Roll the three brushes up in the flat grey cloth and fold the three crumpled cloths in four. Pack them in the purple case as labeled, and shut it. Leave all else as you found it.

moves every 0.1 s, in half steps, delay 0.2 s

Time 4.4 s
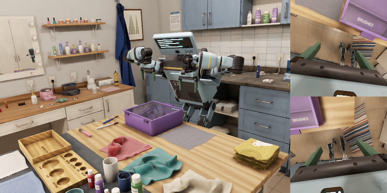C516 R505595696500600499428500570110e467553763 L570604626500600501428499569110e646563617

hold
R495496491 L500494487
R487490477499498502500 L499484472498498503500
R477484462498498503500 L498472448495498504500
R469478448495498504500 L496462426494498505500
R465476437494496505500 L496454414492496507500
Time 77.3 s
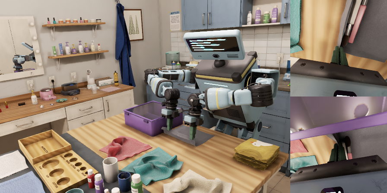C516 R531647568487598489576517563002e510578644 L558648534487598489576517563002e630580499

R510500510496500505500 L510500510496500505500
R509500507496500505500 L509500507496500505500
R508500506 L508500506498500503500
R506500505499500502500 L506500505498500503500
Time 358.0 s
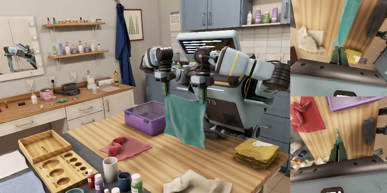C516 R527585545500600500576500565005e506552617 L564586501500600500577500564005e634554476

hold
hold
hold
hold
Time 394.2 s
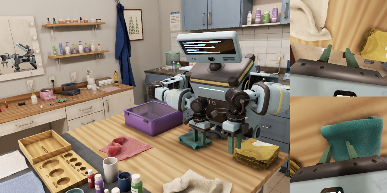C516 R568653532500600500444500583044e515589588 L586624456500600500577500564045e662577466

hold
R500504500
R500504500500500500493
R500506500
hold
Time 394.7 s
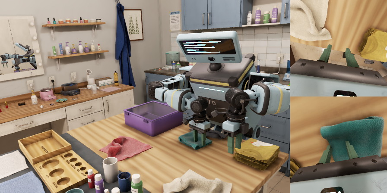C516 R568653532500600500444500583044e515589588 L586624456500600500577500564045e662577466

hold
R500504500500500500493
hold
R501506498498500499493
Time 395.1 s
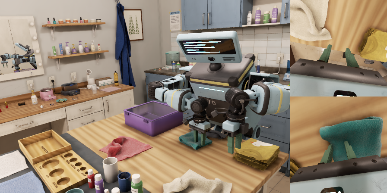C516 R568654532500600500444500583037e515589588 L586624456500600500577500564045e662577466

hold
R500506500500500500492
hold
R500504500498500499493
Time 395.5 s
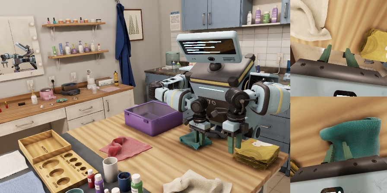C516 R568654532500600500444500583026e515589588 L586624456500600500577500564045e662577466

hold
R500506500500500500495
hold
hold
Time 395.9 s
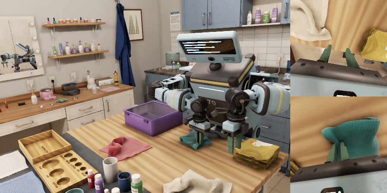C516 R568654532500600499444501583013e515589588 L586624456500600500577500564045e662577466

hold
hold
hold
hold
hold
hold
hold
hold
R500506500
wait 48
R501506498501500498497
hold
R500506500
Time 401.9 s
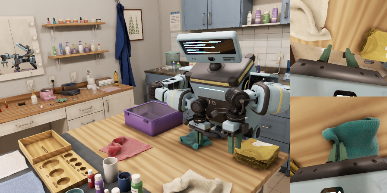C516 R568654532500600500444500583008e515589588 L586624456500600500577500564045e662577466

hold
hold
R496490505500500500497
R491480511
R489474514
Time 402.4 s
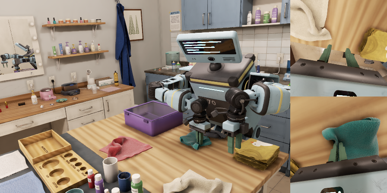C516 R568654532500600500443500582005e515589587 L586624456500600500577500564045e662577466

R490474513
R495482506499500502500
R499494502
hold
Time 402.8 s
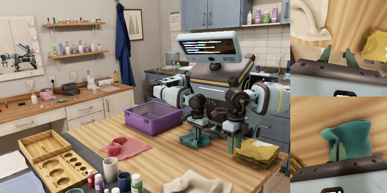C516 R566648535500600500443500582005e513587590 L586624456500600500577500564045e662577466

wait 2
R501498506500496500500
R503494510501492498500
R503490515501486498500
R504490521500480500500
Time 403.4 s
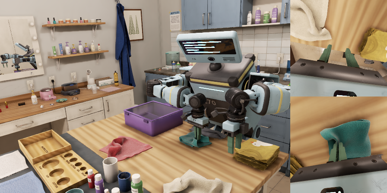C516 R567648535500600499443500582005e512586590 L586624456500600500577500564045e662577466

R504492524500480500500
R506494525500480500500
R505498526501480498500
R503502525501480498500
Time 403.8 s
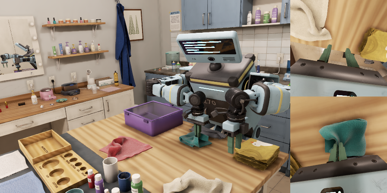C516 R567646540500600500433500574005e511585592 L586624456500600500577500564045e662577466

R503504520500484500500
R502504514500488500500
hold
R500500503
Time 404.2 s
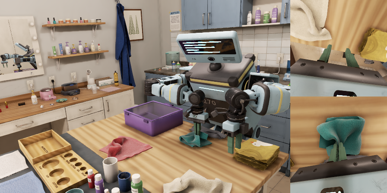C516 R568646545500600500423501564005e509585595 L586624456500600500577500564045e662577466

hold
hold
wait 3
R499502489500506500500
R497502478500514503500
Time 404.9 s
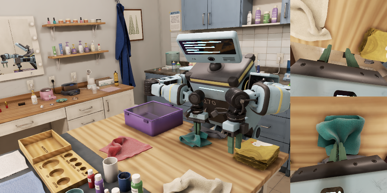C516 R568646546501600500422501563005e509585595 L586624456500600500577500564045e662577466

R497508468500522503500
R499512459499526502500
R500520457500528500500
R502524461500526500500
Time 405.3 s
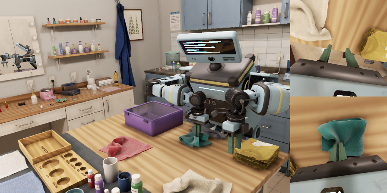C516 R568647540500600500430499572005e510585593 L586624456500600500577500564045e662577466

R502524471500518500500
R502520484497510500500
R501514493497506500500
R500508500500502500500
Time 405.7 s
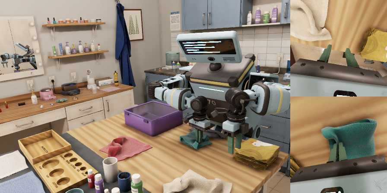C516 R568652533500600500442500582005e514588588 L586624456500600500577500564045e662577466

R499506502
hold
hold
R498502503502506501538
R498496503502512501540
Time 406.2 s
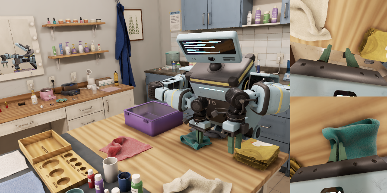C516 R568652532500600500444500583005e515589588 L586624456500600500577500564045e662577466

R498482503500522500539
R500470503500530500529
R502470501500534500500
R501476498500534500500
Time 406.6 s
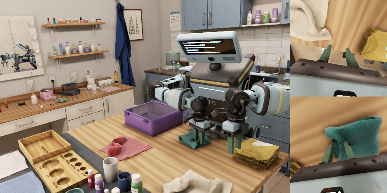C516 R568650533500600500454500589048e514587588 L586624456500600500577500564045e662577466

R501486498500536500500e500486500
R501494498500536500500e500490500
R503498500500534500500
R501498498500534500500
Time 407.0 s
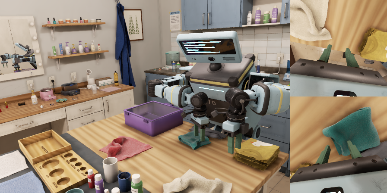C516 R568646533500600500476500597056e515585588 L586624456500600500577500564045e662578466

R501500498500536500500
R501498498500536500503
R503498500500534500500
R503498500500534500500
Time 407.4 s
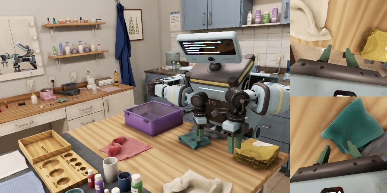C516 R569645532500600500502500600056e515585588 L586624456500600500577500564045e662578466

R501500498500534500500
R502500497500534500500
R503500500502536501500
R503498500502536501500
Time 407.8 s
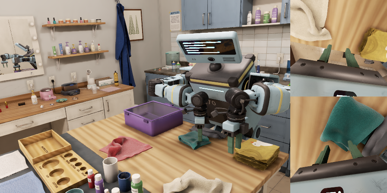C516 R569645532500600500528500596059e515585587 L586624456500600500577500564045e662578466

R501498498499534502500
R501498498499534502503
R501500498500534500500
R501500498500534500500
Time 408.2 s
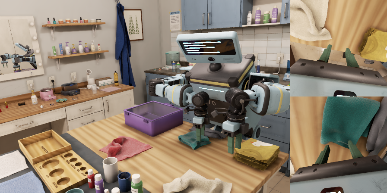C516 R570645532500600500552500585059e516584587 L586624456500600500577500564045e662578466

R503500500500536500500e504490498
R503498500500534500500
R501498498500528500500
R501502498500520500500
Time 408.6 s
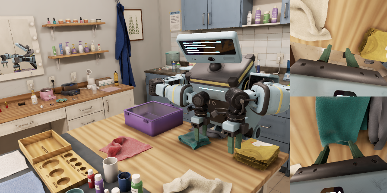C516 R570645532499600500573500569062e516583586 L586624456500600500577500564045e662577466

R501500498500510500500
hold
hold
hold
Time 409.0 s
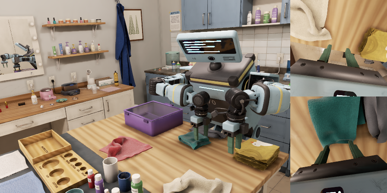C516 R570645531500600500583500556062e517583586 L586624456500600500577500564045e662577466

hold
R499498504500492500500
R495498509497484500500
R492496514496476502500
R491496518496470502500
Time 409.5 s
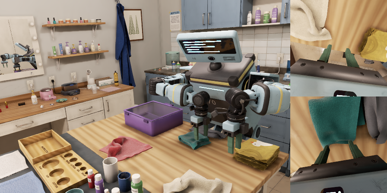C516 R570644532499600500579501561062e516582587 L586624456500600500577500564045e662577466

R490496520496466502500
R490496520496464502497
R491494518497464500500
R493494519499466502500
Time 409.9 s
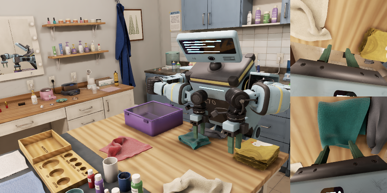C516 R568644536498600497565504576060e513582590 L586624456500600500577500564045e662577466

R493496519498466503500
R491496518496466502500
R490496520496466502500
R491496521496464502500
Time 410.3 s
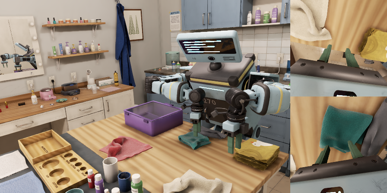C516 R566643540498600494542506590059e510581594 L586624456500600500577500564045e662577466

R493498519496464502500
R491498518496466502500
R490502520497466500500
R490504520496466499500
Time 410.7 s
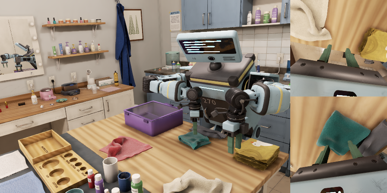C516 R564642545499599490514510598059e506581600 L586624456500600500577500564045e662577466

R491506521494466498500
R490506520494466498500
R488508521496466499500
R488508521496466499500e481504534
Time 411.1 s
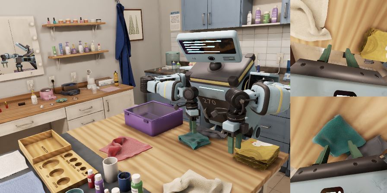C516 R562643548502599486491514599059e503582605 L586624456500600500577500564045e662577466

R488510521494466498500e481506538
R490508523494466498500e485508536
R491508521494466498500e485508536
R490508520494466498500
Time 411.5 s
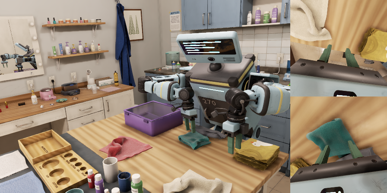C516 R560644553507598483467518593059e499584612 L586624456500600500577500564045e662578466

R491508518496472499500
R493504512497480500500
hold
R499502502500498500500
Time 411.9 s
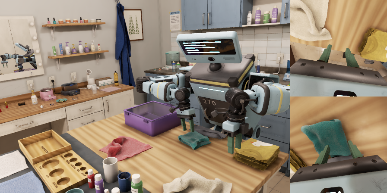C516 R558646557512598482446522581059e495586621 L586624456500600500577500564045e662578466

hold
R500500500
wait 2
R500512500
R501524498501500498500
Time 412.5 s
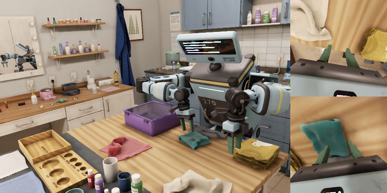C516 R558646558512598482445522581059e495586621 L586624456500600500577500564045e662578466

R501528498
R501524498
R500516500
hold
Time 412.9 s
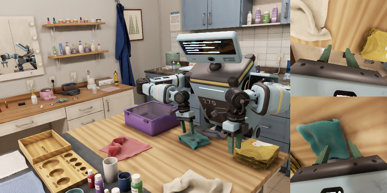C516 R558650557513598482445522581059e495589620 L586624456500600500577500564045e662578466

R500500500
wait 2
R500502500
R501504498
R501506498
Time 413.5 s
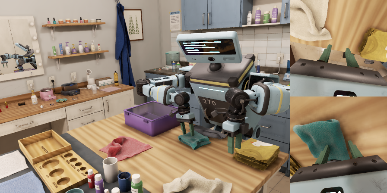C516 R558652557513598482445522581059e495590620 L586624456500600500577500564045e662578466

R501506498
R500506500
R500506500
hold
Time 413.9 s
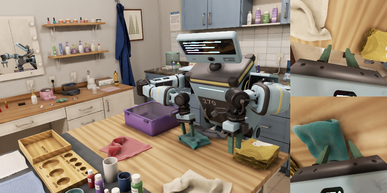C516 R558653557513598482445522581059e496591620 L586624456500600500577500564045e662578466

R501504498
R501506498
R501506498500500500492
hold
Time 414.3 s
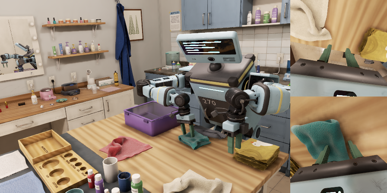C516 R558654557513598482445522581059e496592620 L586624456500600500577500564045e662578466

hold
hold
R500504500500500500491
hold
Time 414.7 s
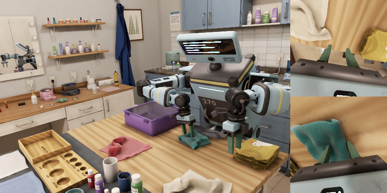C516 R558655557513598482445522581051e496592620 L586624456500600500577500564045e662578466

R499506502
hold
R499504502502500501493
R499504502
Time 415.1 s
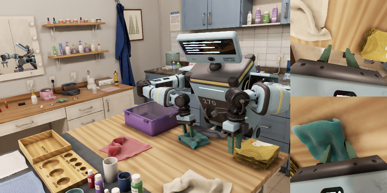C516 R559655557513597481445523580042e496592620 L586624456500600500577500564045e662578466

R499506502502500501492
hold
R499506502503500500490
R499506502503500500490
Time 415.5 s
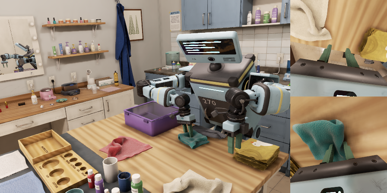C516 R559655556513597481445523580030e496592620 L586624456500600500577500564045e662578466

R498506503502500501490
R498506503502500501490
R499508502502500501492
hold
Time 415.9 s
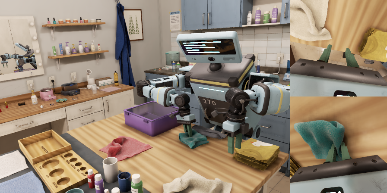C516 R558654556513597481445523580016e496592620 L586624456500600500577500564045e662578466

R500508503503500500494
R500506503503500500494
R498506503502500501494
R499508502502500501500
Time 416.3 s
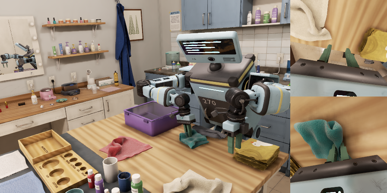C516 R558654556513597481445523580012e496592620 L586624456500600500577500564045e662578466

R499508502
R498506503
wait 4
R501490498503500502500
R502478494505500504500
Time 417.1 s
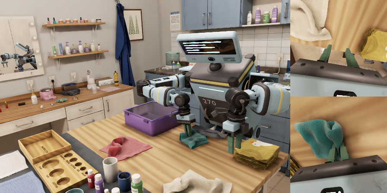C516 R558654556513597481445523580011e496592620 L586624456500600500577500564045e662578466

R504462488506498505500
R505444484508498506500
R505436481508498506500
R502434484509496505500
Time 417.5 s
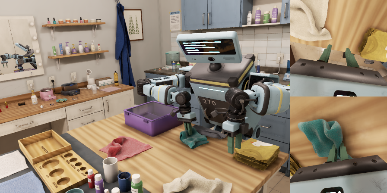C516 R559648555510598485444518581010e497586615 L586624456500600500577500564045e662578466

R498434486511494506500
R494434488511492509500e518448476 Le500502500
R493434489511492509500
R492436491511492509500
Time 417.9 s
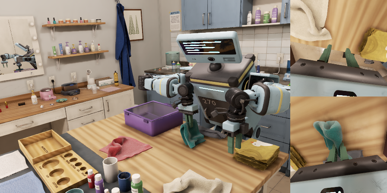C516 R559635552507599492441511580010e500579610 L586624456500600500577500564045e662578466

R492448491509494507500
R495464494506496505500
R497482498
R498494499502498501500
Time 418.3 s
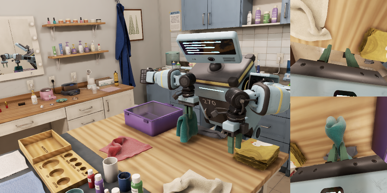C516 R558622550501600500437501578010e504570606 L586624456500600500577500564045e662578466

hold
hold
hold
hold
